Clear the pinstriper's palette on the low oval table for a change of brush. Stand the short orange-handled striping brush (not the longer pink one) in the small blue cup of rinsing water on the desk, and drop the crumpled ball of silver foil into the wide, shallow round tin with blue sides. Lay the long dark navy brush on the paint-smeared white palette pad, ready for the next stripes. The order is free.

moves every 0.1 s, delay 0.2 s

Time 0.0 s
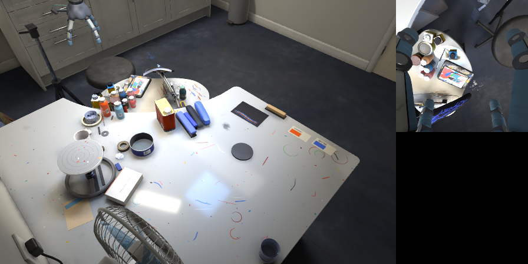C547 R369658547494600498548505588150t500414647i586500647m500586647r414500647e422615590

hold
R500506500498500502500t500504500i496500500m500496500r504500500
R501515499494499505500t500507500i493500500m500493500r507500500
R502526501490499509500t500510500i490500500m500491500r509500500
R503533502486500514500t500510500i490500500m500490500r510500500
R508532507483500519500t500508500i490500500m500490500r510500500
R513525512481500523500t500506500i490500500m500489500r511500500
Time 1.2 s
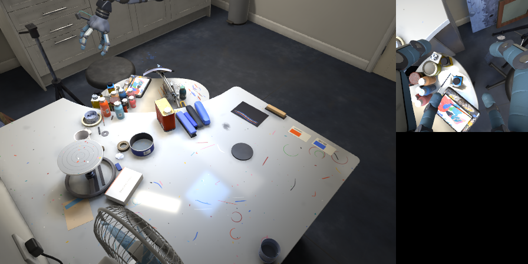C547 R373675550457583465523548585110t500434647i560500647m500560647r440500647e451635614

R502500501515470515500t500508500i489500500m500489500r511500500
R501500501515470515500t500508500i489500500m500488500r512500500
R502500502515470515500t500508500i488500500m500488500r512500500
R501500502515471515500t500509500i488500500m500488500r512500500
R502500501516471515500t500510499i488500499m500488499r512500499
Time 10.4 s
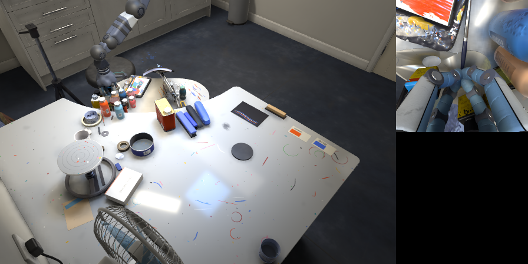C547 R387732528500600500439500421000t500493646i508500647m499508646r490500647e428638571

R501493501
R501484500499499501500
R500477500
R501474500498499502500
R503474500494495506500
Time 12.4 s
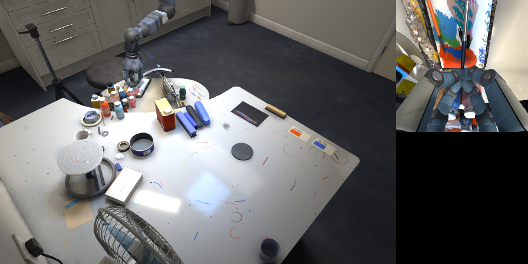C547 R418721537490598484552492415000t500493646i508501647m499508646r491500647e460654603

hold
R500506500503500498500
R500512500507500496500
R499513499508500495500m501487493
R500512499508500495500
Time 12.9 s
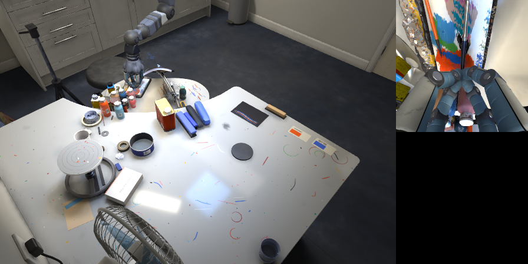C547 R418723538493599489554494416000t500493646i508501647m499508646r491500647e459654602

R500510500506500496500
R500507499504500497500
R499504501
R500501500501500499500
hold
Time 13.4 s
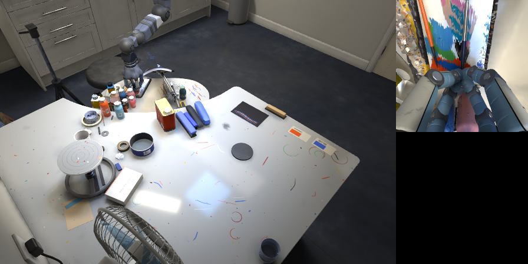C547 R418729537500600500554500416000t500493646i508501647m499508646r491500647e454652593

R500500499
hold
hold
Rt500504497i492499495m501492495r509500495
Rt500496499i501499498m501502498r500500498
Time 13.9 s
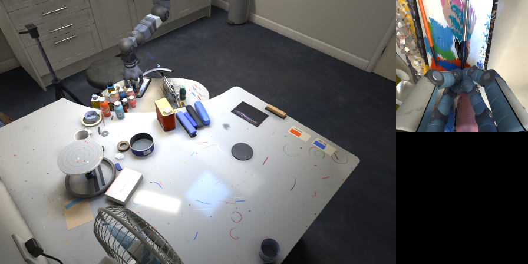C547 R419729537501600501554500416000t500493646i508501647m499508646r491500647e453652593

Rt500491500i508499500m501508500r493500500
Rt500491501i508500500m501508501r493500500
hold
hold
hold
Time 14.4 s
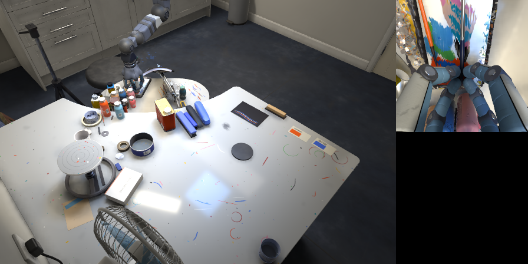C547 R419729537501600500554500416015t500484647i515500646m500515647r485500646e453652593

Rm500501500
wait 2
R500495500497500502500
R500489502493500505500
R499483509490499507500
R496480517489498508500
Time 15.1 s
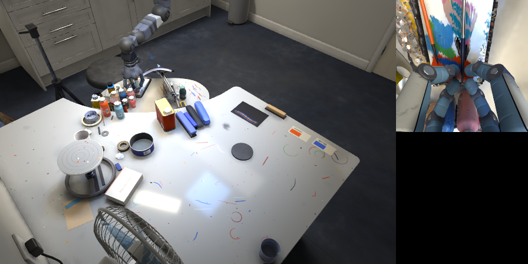C547 R418727537498600497554499416017t500483647i517500646m500517647r484500646e454653594

R492486531494496507500
R489494542499495505500
R488499541502495503500
R490501535503496502500
R493504521503497500500
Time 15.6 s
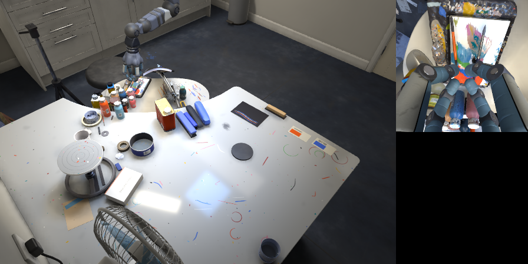C547 R414720554487598486561497421017t500483647i517500646m500517647r484500646e467654612

R497507510503499498500
R497504502
hold
hold
hold
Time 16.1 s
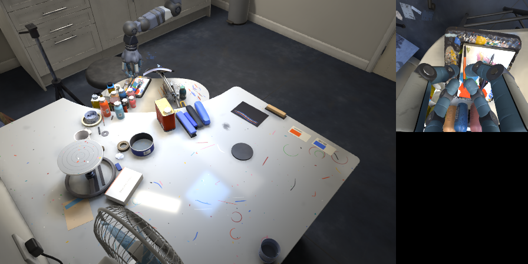C547 R412722560489599489563499422017t500483647i517500646m500517647r484500646e468654612

R501505500502500498500
R501510500504500496500
R500512500504500496500
R500512500504500495500
R501510500504500496500
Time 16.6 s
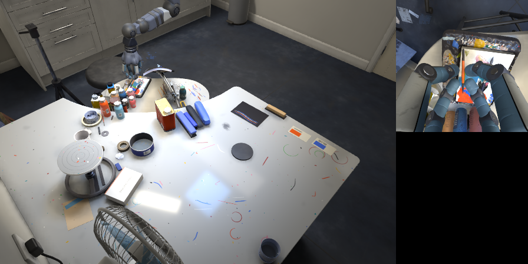C547 R412725560492599493562499422017t500483647i517500646m500517647r484500646e466654610

R499506499503500497500
R500505500502500497500
R499504500502500498500
hold
R501502500
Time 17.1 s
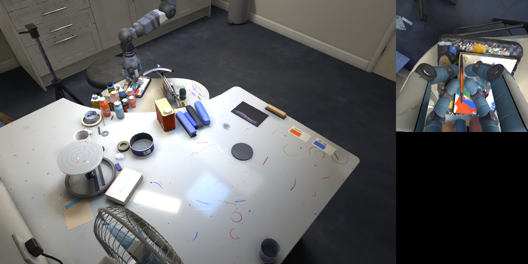C547 R412730560499600499563500422017t500483647i517500646m500516646r484500646e461654606

hold
hold
Rt500504500i497500501m500497501r503500501
Rt500505500i496500500m500496500r504500500
Rt500505500i495500500m500495500r505500500
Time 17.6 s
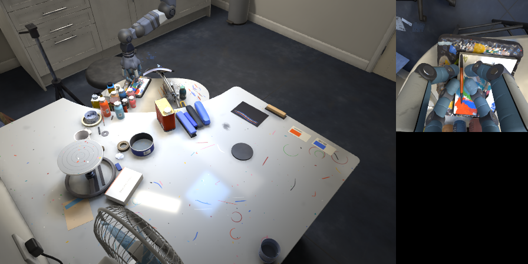C547 R412730560499600499563500422017t500483647i517500646m500516646r484500646e461654605

Rt500505500i495500500m500495500r505500500
Rt500501500i495500500m500495500r505500500
R501502501i495500500m500495500r505500500
Ri494500500m500499500r501500500
hold
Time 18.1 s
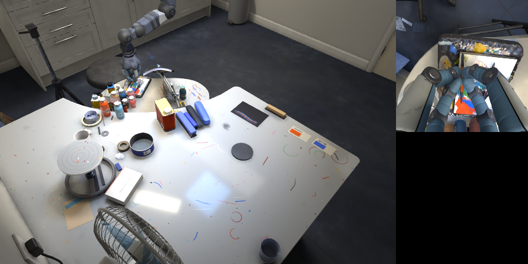C547 R412729560499600499563500422006t500488647i510500647m500510647r490500647e461654605

Rt500504498i495500497m500494497r506500497
Rt500507497i492500495m501490495r510500495
Rt500507497m501490495
Rt500506497i492501495m501491495r510501495
Ri490501494m501490494r511501494
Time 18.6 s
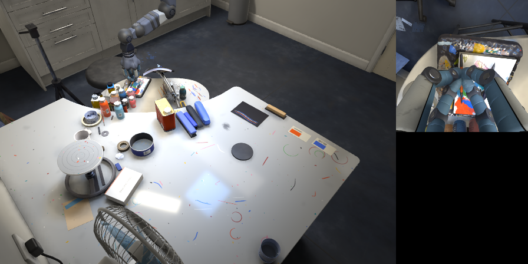C547 R412730560499600499563500422001t500491646i508499647m499508647r491499647e461654605

Rt500506496i489501493m500488493r512501493
Rt500507496i488501493m500487493r513500493
R501500501499500501500t500508495i487501492m500486492r514500492
R501494501497500503500t500509495i486501491m500485491r515500491
R500488500495501505500i485501491m500484491r516501491
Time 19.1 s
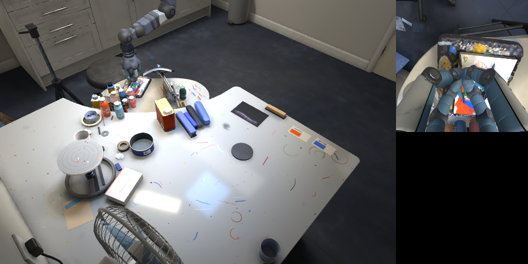C547 R412730560499600499563500422001t500491646i508499646m500508646r492499646e461654605

R499483498494502507500
R496480495492506507500
R491480488490516506500
R486480481489525504500
R482479475487530502500
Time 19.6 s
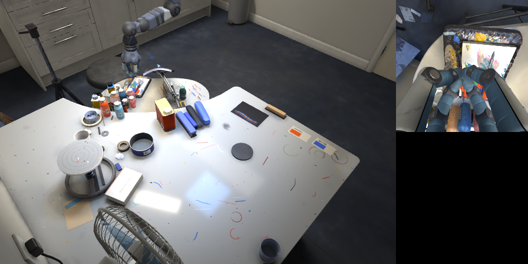C547 R411721559488599488556497417000t500491646i508499646m500508646r492499646e467654611

R480478473485532501500
R480478473484533499500
R481477473483534498500
R480476473482533497500
R482475474482532496500
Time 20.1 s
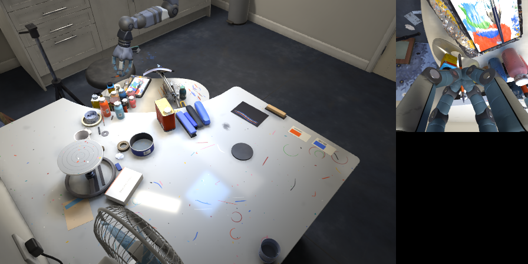C547 R400709544474593474501473404000t500491646i507499646m500508646r492499646e464654609

R482474475481532495500
R483473476479531494500
R482473477479530493500
R483474478480527492500
R486477480482523492500
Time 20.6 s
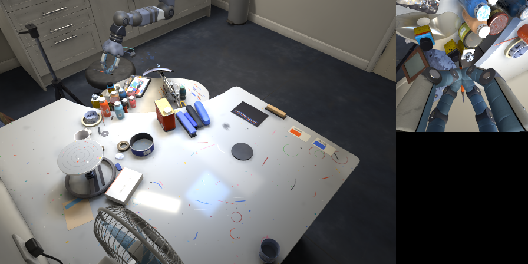C547 R390694530462584460445445437000t500491646i508499646m500508646r492499646e459654603

R489483485486518494500
R493488489490512496500
R496493494494507497500
hold
hold
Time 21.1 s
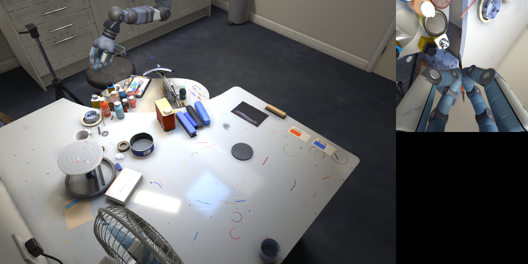C547 R383684521457577453423441475000t500491646i507499646m500508646r492499646e455653598

R500500500500500500500
hold
B498500500
B492501500
B482502500
B471503500
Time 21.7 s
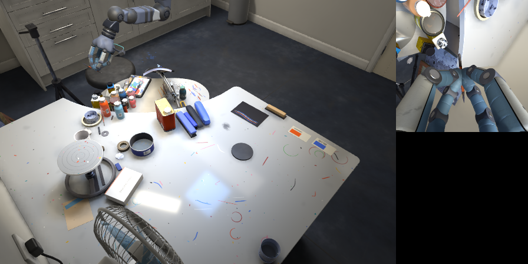C547 R383684521456577453422442477000t500491646i507499646m500508646r492499646e454653598

B461503500
B453504500
B446505500
B441506500
B437506500
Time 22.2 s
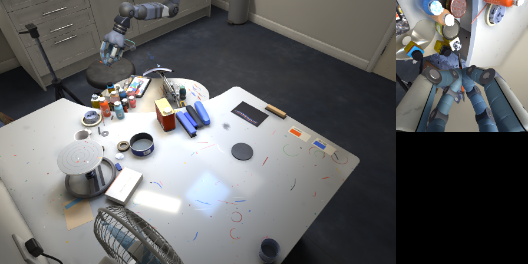C547 R397684535456577453422442477000t500491646i507499646m500508646r492499646e471653614

B435506500
B435507500
B437507500
Rt500509495 B440506500
B445505500
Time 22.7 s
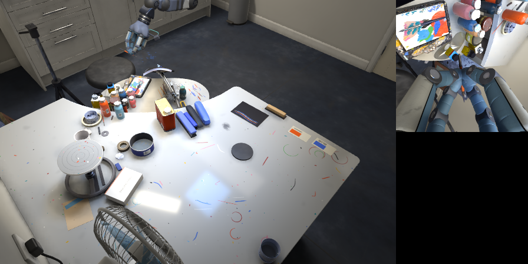C547 R421684557457577453422442477000t500491646i507499646m501508646r492499646e492653634

B452504500
B460504500
B469503500
R500500499 B479502500
B490501500
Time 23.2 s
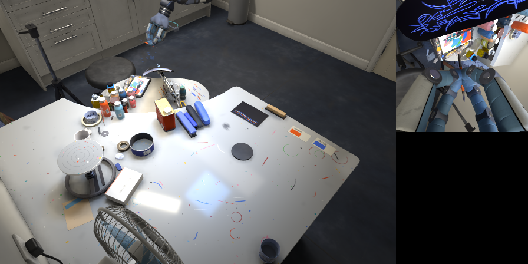C547 R444684578456577453422442477000t500491646i507499646m501508646r492499646e516653656

B498502500
B502507500
B502515500
B501523500
B501530500
